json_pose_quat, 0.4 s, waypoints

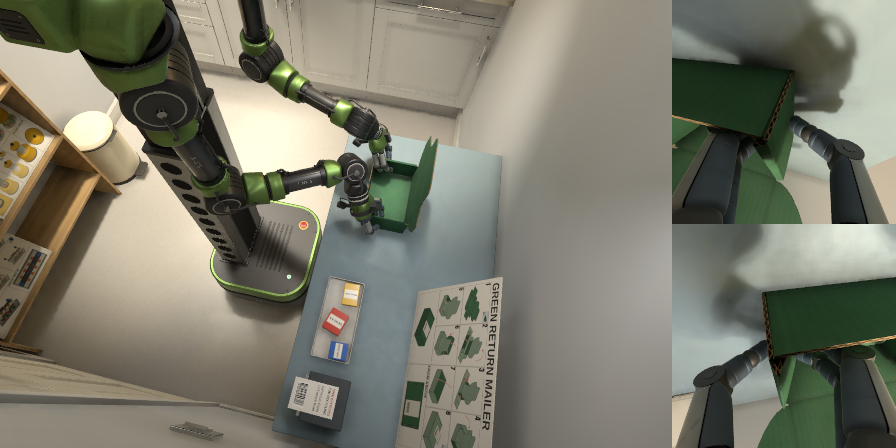R 490 -77 934, 42 15 -89, -6 99 14, 25, tips 0 -21 144, 12 22 146, -12 18 145. L 489 124 931, 43 -27 -86, 14 96 -23, 4, tips 0 12 144, 12 -9 144, -12 -8 144. Base. Camera 476 -634 2105, -8 40 -91, 97 22 1
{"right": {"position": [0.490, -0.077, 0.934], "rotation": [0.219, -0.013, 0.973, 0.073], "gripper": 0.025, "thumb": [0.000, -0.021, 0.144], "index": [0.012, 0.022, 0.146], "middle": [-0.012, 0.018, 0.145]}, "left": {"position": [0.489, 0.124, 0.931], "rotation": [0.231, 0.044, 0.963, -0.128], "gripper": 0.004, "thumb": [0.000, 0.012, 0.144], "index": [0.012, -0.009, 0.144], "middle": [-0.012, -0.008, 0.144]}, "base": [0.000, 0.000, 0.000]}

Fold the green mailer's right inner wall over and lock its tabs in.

{"right": {"position": [0.491, -0.082, 0.931], "rotation": [0.230, -0.013, 0.970, 0.074], "gripper": 0.005, "thumb": [0.000, -0.010, 0.141], "index": [0.012, 0.008, 0.142], "middle": [-0.012, 0.008, 0.142]}, "left": {"position": [0.489, 0.124, 0.929], "rotation": [0.229, 0.044, 0.964, -0.130], "gripper": 0.000, "thumb": [0.000, -0.006, 0.135], "index": [0.012, 0.002, 0.139], "middle": [-0.012, 0.013, 0.132]}}
